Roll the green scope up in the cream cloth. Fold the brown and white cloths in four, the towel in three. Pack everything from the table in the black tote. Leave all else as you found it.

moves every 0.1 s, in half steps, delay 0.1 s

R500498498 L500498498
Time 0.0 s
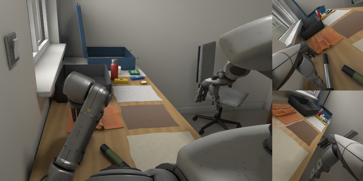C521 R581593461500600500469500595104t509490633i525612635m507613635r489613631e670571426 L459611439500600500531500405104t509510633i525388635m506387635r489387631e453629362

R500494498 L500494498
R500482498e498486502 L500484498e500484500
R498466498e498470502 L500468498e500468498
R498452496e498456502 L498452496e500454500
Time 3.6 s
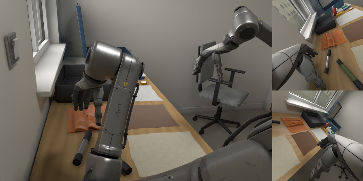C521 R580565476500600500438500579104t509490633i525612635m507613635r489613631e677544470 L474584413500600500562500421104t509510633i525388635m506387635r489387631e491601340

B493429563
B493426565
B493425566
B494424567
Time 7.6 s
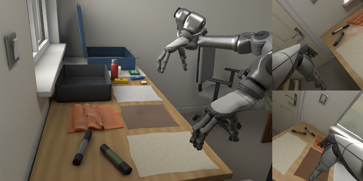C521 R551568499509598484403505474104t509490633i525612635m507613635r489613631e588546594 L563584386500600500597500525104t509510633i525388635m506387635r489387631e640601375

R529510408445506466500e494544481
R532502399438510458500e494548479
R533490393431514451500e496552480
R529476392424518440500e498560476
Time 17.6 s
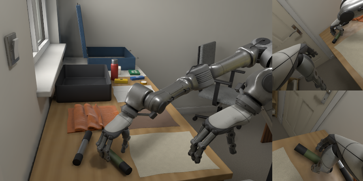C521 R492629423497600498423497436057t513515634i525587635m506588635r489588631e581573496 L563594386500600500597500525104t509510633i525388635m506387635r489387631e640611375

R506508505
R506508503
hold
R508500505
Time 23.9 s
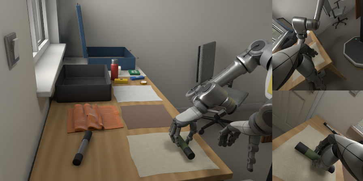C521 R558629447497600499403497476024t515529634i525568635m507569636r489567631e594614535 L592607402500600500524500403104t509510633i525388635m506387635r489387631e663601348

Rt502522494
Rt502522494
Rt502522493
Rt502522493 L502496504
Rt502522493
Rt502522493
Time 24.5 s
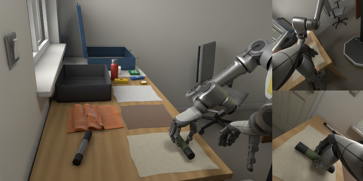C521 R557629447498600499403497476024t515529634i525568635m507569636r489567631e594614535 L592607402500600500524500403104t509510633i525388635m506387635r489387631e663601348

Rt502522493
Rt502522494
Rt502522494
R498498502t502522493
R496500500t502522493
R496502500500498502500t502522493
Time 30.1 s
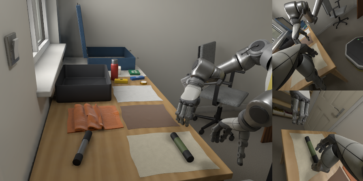C521 R566613465499600500443499418049t513518634i525584636m506583635r489584631e591604563 L589610411500600500524500403104t509510633i525388635m506387635r489387631e658603352

R511498529500464498500 L497502514
R511500527500464500500 L497502512
R511498527498466500500 L499502514
R509498527498466498500 L499502514
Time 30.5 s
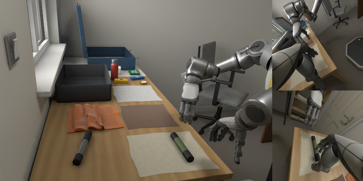C521 R568613471499600500467500406049t513518634i525584636m506583635r489584631e592600572 L588611414500600500524500403104t509510633i525388635m506387635r489387631e657604354

R509498527500464498500 L497502514
R508500525500464500500 L497502514
R508498525500466500500 L499502512
R508498525500466500500 L499502512
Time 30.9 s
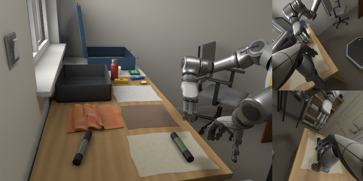C521 R569613476499600499491499400049t513518634i525584636m506583635r489584631e592595579 L587611417500600500524500403104t509510633i525388635m506387635r489387631e655605355

R508498523500466500500 L499502512
R506498521500468500500 L497502512
R504498519502472500500 L499502510
R503498512502480500500 L499500508
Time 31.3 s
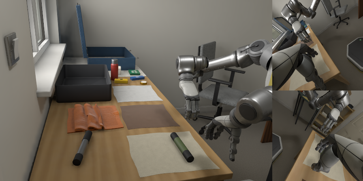C521 R570612481499600499515499401049t513518634i525584636m506583635r489584631e592591583 L586612419500600500524500403104t509510633i525388635m506387635r489387631e654605356

R503500508500486498500 L499500506
hold
R502498502500498500500
hold
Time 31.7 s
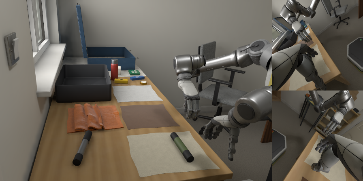C521 R571613482500600499524499403049t513518634i525584636m506583635r489584631e592589584 L586612420500600500524500403104t509510633i525388635m506387635r489387631e653606357

hold
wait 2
L502498498
R502500498
hold
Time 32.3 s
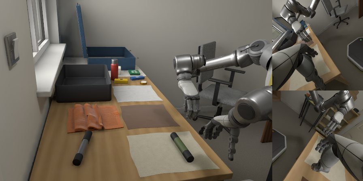C521 R571613482500600499524500403049t513518634i525584636m506583635r489584631e592589584 L586612420500600500524500403104t509510633i525388635m506387635r489387631e653606357

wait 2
Lm500501500
Li497500500m499516499r500509501
Li494500500m498543486r499540495
Li493500500m500557462r500565467
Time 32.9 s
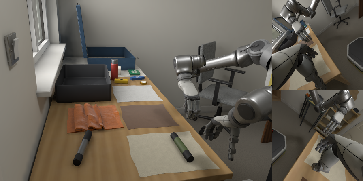C521 R571613482500600499524500403049t513518634i525584636m506583635r489584631e592589583 L586612420500600500524500403100t509510633i523388635m506400635r489394632e654605357

Li495500500m502543450r500553446
Lm502519463r502524454
Lr501504477
Lr501501493
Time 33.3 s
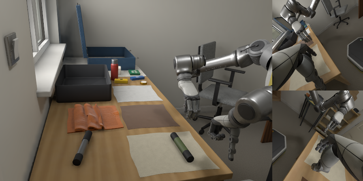C521 R571613482500600499524500403049t513518634i525584636m506583635r489584631e592589583 L586612420500600500524500403073t509510633i517388634m507453583r489457578e654605357

Lr500500495
Lm500500499
Ri500501500
Rt499496501i499506501m500493497r500498499
Rt498486501i496516501m499477484r499481491
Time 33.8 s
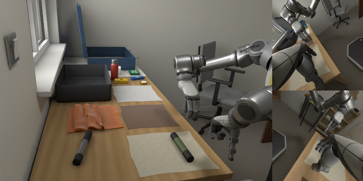C521 R571613482500600499524500403049t513518634i525584636m506583635r489584631e592589583 L586612420500600500524500403073t509510633i517388634m507453580r489457572e654605357

Rt496478500i494520500m500466463r499464472
Rt497478498i494519498m501475455r500466453
Rt498486497i495512497m501489466r501482454
Rm501498487
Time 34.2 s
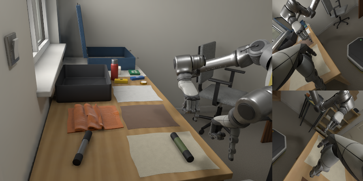C521 R571613482500600499524500403066t510496635i519606636m506549597r488547600e591589583 L586612420500600500524500403073t509510633i517388634m507453580r489457572e653605357

Rm500500494
Rt500499500i500501500r500500497
hold
hold
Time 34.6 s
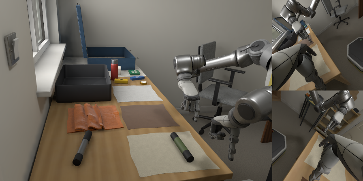C521 R571613482500600499524500403074t509490633i516612634m506547581r489543573e592589583 L586612420500600500524500403073t509510633i517388634m507453580r489457572e653605357

hold
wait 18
R502502498t500503501i500494501 L502502502t500496500i499505501
R502504496t501506501i500492501 L501504506t500494501i499508502
R505508492500502500500i500493501 L501508510500498498500t500480503i500522503m500500498r500499498
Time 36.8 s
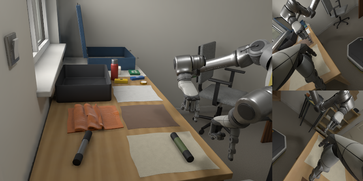C521 R571613482500600499524500403070t509491633i516608635m506547580r489543572e592589583 L586613420500600500524500403069t509507633i516391635m507453580r489457572e654606357

R505510490t501505500i500495500 L499510510t500498500i500503500m500500501r500499500
R505512490500502500500i500495500 L499512510500496500500t500499499i500499499m500500501
R503512490t501504500i500495500 L499512510t500502498i500496498r500500501
R503514490502502500500t501504500i500495500 L501514512500496500500i500502499
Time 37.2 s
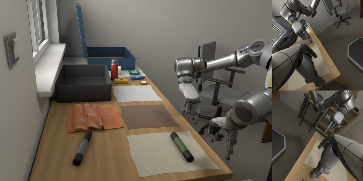C521 R571616480500600500522500403060t510498634i516600635m506547580r489543572e592591582 L585615422500600500526500403058t510500634i516399636m507453580r489456571e653607358

R503514492t501505500i500495500 L499514512t501496500i500504500e500516516
R505514492500502500500t501507500i500495500 L499514510500496500500t501494500i500505500
R505514492t501505500i500495500 L499514510t501494500i500505500
R505516492500502500500t501506500i500495500 L501514510t501495500i500505500
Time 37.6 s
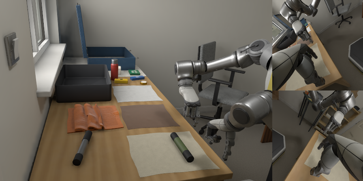C521 R571619478500600500521500402049t511505634i516593635m506547580r489543572e592593580 L585618424501600500528500404050t511495634i516405635m507453580r489456572e654610361

R503514492t501505500i500495500 L501516508500498500500t501495500i500505500
R503514494t501507500i500495500 L499516508t501495500i500505500
R505514494t501504500i500495500 L499516506t501494500i500505500
R505516494t501506500i500495500 L501516506t501493500i500505500
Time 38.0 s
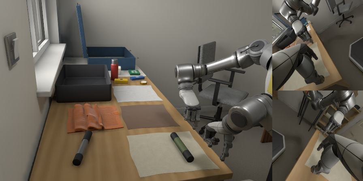C521 R572622477500600500521500402039t512512634i517587635m506547580r489543572e592595579 L584622426501600500529500404040t512489634i516411635m507453580r489456572e654611362

R503516494t501508500i499495500 L502516504500498502500t501495500i500505500
R502516496t501508500i499495500 L502516504t501494500i500505500
R504516496500502500500t499501500i500495500r500500499 L502516504t500498500i500505500
R504516498t499497500i500499500 L502516504i500505500
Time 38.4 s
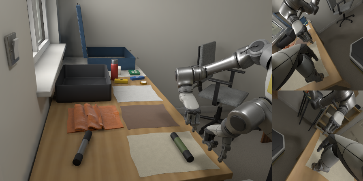C521 R572626475500600500521500402028t514520634i516581635m506547580r489543572e593597578 L584626427500600500530500405030t513481634i516417635m507453580r489456572e656613363

R502516498t500499500i500497500 L502516504t500499500i500505500
R502516498t501504500 L502516502t500497500
R502516496t501505500i500496500 L502518502i500503500
R502514498t501505500 L502516502t501496500
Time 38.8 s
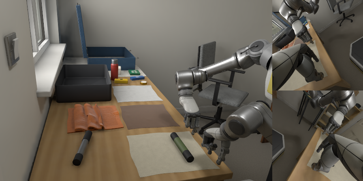C521 R572630475500600500520500402025t514521634i516578636m506547580r489543571e595599578 L584630427500600500530500405025t514479634i516422635m507453580r489456572e657615364

R502512498t500502500i500497500 L502512502t501496500i500502500
R502508500t501509498i501490498m500500498r500501499 L502508500
R502506500t500502500i500499500m500500501r500500501 L502506500t500493499i500509498m500500498r500500498
Rt500504499i500496499m500500501r501500500 Lt501486497i502516496m500500496r500500497
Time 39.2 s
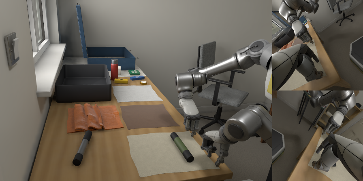C521 R572632475500600500520500402016t515527633i517571635m506547579r489544570e595600578 L584632427500600500530500405020t514475634i517424635m507453580r489456571e658616364

Rt499498501i499504501r500500501 Lt500500501i500498500m500500501r500501500
Li499492502m500500502
Lr500500502
L500498500t499503500i499497500
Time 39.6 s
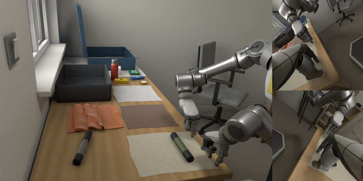C521 R572633475500600500520500402019t515526634i516575636m506547580r489544571e596601578 L584633427500600500530500405017t515473634i517426635m507453580r489457571e658616364

L498500500t500503500i500497500
R502500500 L494500497i500497500
L496502498
R502500500 Lt500501500
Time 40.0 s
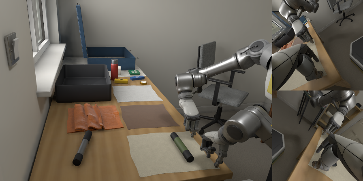C521 R572633475500600500520500402019t514526634i516575636m506547580r489544572e596601578 L583633427500600500530500405022t514476634i517422635m507453580r489457572e658616365

R502500500
L502500502
R502500500 L502502502
R502500500 L502504500
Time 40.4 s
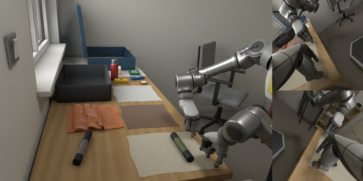C521 R572633475500600500520500402019t514526634i516575636m506547580r489544572e596601578 L583633427500600500530500405023t514476634i517422635m507453580r489457572e658616365

R502502500
Rt500502500i500498500 L502504500t501498500i500501500
R502500498 L502502502t500496500i500502500
Rt501502500i500497500 Lt501489498i501510498m500500498r500500498
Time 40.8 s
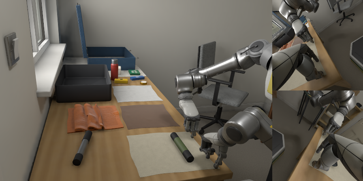C521 R573633475500600500520500402018t515527634i516575636m506547580r489544572e596601578 L583634427500600500530500405021t514475634i517422635m507453580r489457572e658616365

R502500496t500503499i500496499 L500502504t502475493i503524493m500500497r500500497
R502500496t501510498i501490498m500500498r500500498 L500502504t504463485i505536485m500500496r500500497
R502500496t501502500i500497500m501500500r501500500 L502500504t503468485i505530486m500500497r500500497
R502498496t500502500i500497500m500500501 L502500504t502475488m500500497r500500497
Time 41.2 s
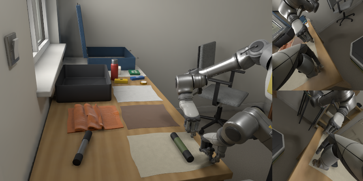C521 R573634474500600500520500402008t516533633i517567635m507547579r489544571e596601577 L583635428500600500530500405000t518456630i520441631m507453576r489456568e658617365

R502498496t501514496i502485495m500500498r500500498 L502500504t502475488i503523489m500500497r500500497
R502498496t500500501i500499500m500500501r499500500 L500500504t502474487i504524488m500500497r500499497
R502498496t500499502i499502502m500500501 L500500504t503472486i505525487m500500497r500499497
R502498496t499500501i499501501m500500501r500500501 L500502504t503472486i505526486m500500497r500499497
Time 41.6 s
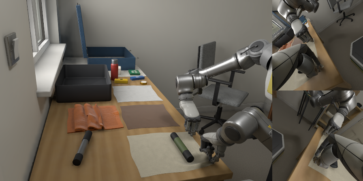C521 R573634473500600500520500402001t517538633i518562634m507547580r489544570e595601577 L582635429500600500530500405000t518456631i519442632m507453572r489456564e658617366

R502500496t502519493i503482493m500500497r500500498 L500502504t503470484i505528484m500500497r500499497
R502500496t500501500i500499500m499500500r500500501 L499502506t503469484i506528484m500499497
R502500496t499496501i499505502m500500501r500500501 Lt504468483i506529483r500499498
R502498496t499497501i499504501m500500499r500500499 L502502504t504468483i506530483m500499499r500499499
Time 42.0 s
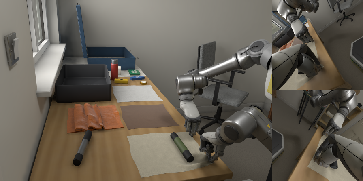C521 R573634472500600500520500402000t517542633i518559634m506547579r489544571e595602576 L582635430500600500530500405000t518453630i519445631m507452568r489455561e657617366

R502498496t499497501i499503501m500500501r501500500 L502502504t503470484
R502498496t500502501i500499501m500500501r500500501 L501502506t503469483
L500500504t504469483i506529483
R502498498t501504500i501496500 Lt503469483
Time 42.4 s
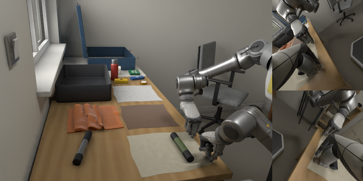C521 R573634471500600500520500402000t517540634i517561635m507547580r489544571e595602575 L582635430500600500530500405000t518453631i518444632m507452568r489454560e657617367

Rt501504500i501496500 L502502500t503469482
R502500500t500504500i500496500 Lt504468482i506530482
R502502500t501503500i500496500 Lt504468482
R502504500t501511496i502488495m500500499r500500499 L502500500t504468482
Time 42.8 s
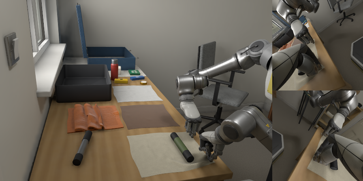C521 R573634471500600500520500402000t517543634i518558636m507547580r489544572e595602575 L582635430500600500530500405000t518454631i519444632m507452568r489454560e657617367

Rt503527487i505472486m500500497r500500497 Lt504467482
Rt506541477i509461475m500500496 Lt504467482
Rt505540477i508461475r500500497 Lt504467482i506531481
Rt505540477m500500497r500500497 Lt504467481
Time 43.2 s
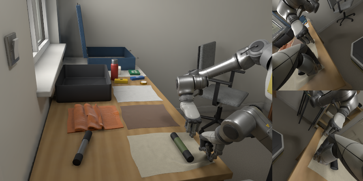C521 R573634471500600500520500402000t518546634i518555635m507547577r489544569e595602575 L582635430500600500530500405000t518453632i519444633m507452568r489454560e657617367

Rt505539477m500500497 Lt504467481
R502498502t503530485i506470483m500500499r500500499 Lt504467481
R502496502t501512496i502488495m500500503r500500503 Lt504467481
R500494502t499495500i499505500m500500506r500500505 Lt504467481
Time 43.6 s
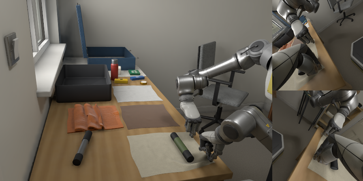C521 R573634471500600500520500402000t518546634i518556635m507547574r489544566e595602575 L582635430500600500530500405000t518453632i519444633m507452568r489454560e656617367

R500492504500498502500t499497500i499503500 Lt504466481
R499494506t499494500i499505500 Lt504466481
R499496506t500497500i500503500 Lt504466481
R499498506t499495500i499505500 Lt504466481i506532480
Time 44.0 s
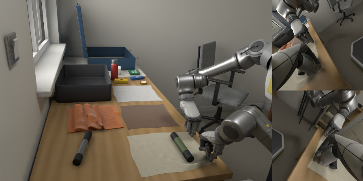C521 R573633472500600500521500402000t517541634i517560635m507547580r489544571e595601576 L582635430500600500530500405000t518453632i519444633m507452568r489454560e657617367

R499498506t500497500i500503500 Lt504466480
R499500506t499495500i499505500 Lt504466480
R497500508t500497500i500503500 Lt504466480
R497500508t499495500i499505500 Lt504466480
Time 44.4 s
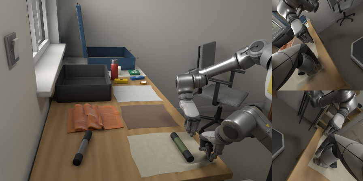C521 R572633473500600500521500402004t516536634i517565635m507547580r489544571e595601577 L582635430500600500530500405000t518453632i519444633m507452568r489454560e657617367

R499500506t500498500i500503500 Lt504466480
R502502504t499495500i499505500 Lt504466480
R502502502t499493500i500507500 Lt504466480
Rt499492500i500508500 Lt504466480
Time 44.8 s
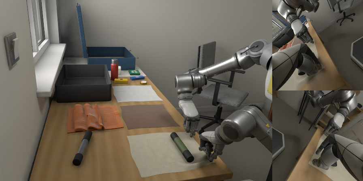C521 R572634474500600500521500402011t515531634i517570635m507547580r489544571e596601578 L582635430500600500530500405000t518453632i519444633m507452568r489454560e657617367

Lt504466480
Lt504466480
Lt504466480
R502500500 Lt504466480
R502502500 Lt504466480
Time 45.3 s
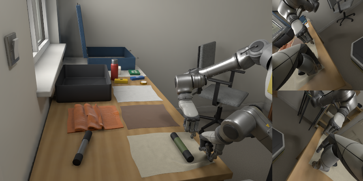C521 R572634474500600500521500402021t514525634i517577635m507547580r489544571e596601578 L582635430500600500530500405000t518453632i519444633m507452568r489454560e657617367

R502504500 Lt504466480
R500506500 Lt504466480
Lt504466480
Ri499501501 Lt504466480
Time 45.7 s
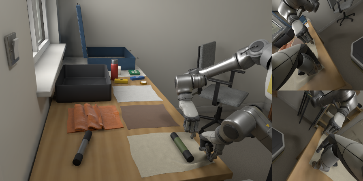C521 R572634474499600500521500402021t514524634i517576635m507547580r489544571e596601578 L582634430500600500530500405000t518453632i519444633m507452568r489454560e657617367

Ri499502501 Lt504466481
Lt504466481
R500504502t500500501 Lt504466480
Ri499503501 Lt504466480
Lt504466480
Rt500499500i499503500 Lt504466480
Lt504466480
Lt504466480
R502504500t500498500i499503500 Lt504466480
Lt504466480
Lt504466480
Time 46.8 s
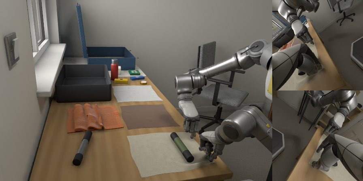C521 R572634474500600500521500402021t514525634i516577635m507547580r489544571e596601578 L582635430500600500530500405000t518453632i519444633m507452568r489454560e656617367

Lt504466480
R502504500498502500500 Lt504466480
Ri499503501 Lt504466480
R502504502496500500500t500498500i499502501 Lt504466480
Lt504466480
Lt504466480
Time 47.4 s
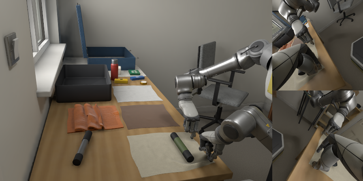C521 R572634474500600499520499402023t514524634i516579636m507547580r489544571e596601578 L582635430500600500530500405000t518453632i519444633m507452568r489454560e656617367

R500506500t500498501i500499500 Lt504466480
Lt504466480
Lt504466480
Lt504466480
Ri501499500 Lt504466480
Lt504466480
Ri501498499 Lt504466480
Ri500498499 Lt504466480
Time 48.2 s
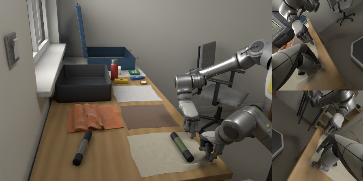C521 R572634474500600498520498402022t514524634i516578636m507547580r489544571e596601578 L582634430500600500530500405000t518453632i519444633m507452568r489454560e656617367

Lt504466480
Rt500499500 Lt504466480
R502506500t500501500 Lt504466480
R502504498t501510498i501491498m500500499r500500499 Lt504466480
R502504496t502522495i503480495m500500497r500500497 Lt504466480
R503504494t503531490i504473491m500500496r500500497 Lt504466480
R503502494t503529488i504474489m500500497r500500497 Lt504466480
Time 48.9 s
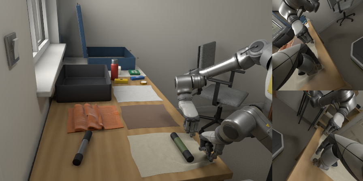C521 R572635474500600498520498402000t517540631i519562632m507547578r489544569e596602578 L582635430500600500530500405000t518453632i519444633m507452568r489454560e656617367

R502500496498500500500t501520491i502482492m500500497r500500497 Lt504466480
R502498496t497486505i497514505m500500504r500500504 Lt504466480
R502498496t498489505i498510505 Lt504466480
R502498496t498489504i497508504r500500504 Lt504466480
